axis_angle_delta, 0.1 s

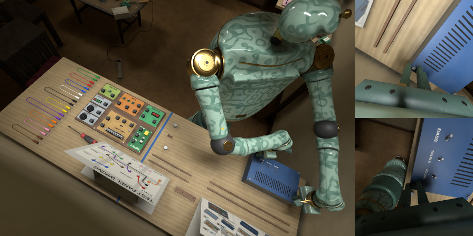R 315 106 90, 0 1 -100, 98 -18 0, 16. L 572 205 89, 0 0 -100, -97 24 0, 16. Base. Camera 503 -465 1034, -42 16 -89, 17 98 10

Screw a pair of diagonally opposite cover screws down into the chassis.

right position: 0.0 0.0 0.0; rotation: 0.03 0.03 -1.00 1.6
left position: 0.0 0.0 0.0; rotation: 0.01 0.00 -1.00 1.7
base: 0.0 0.0 0.0
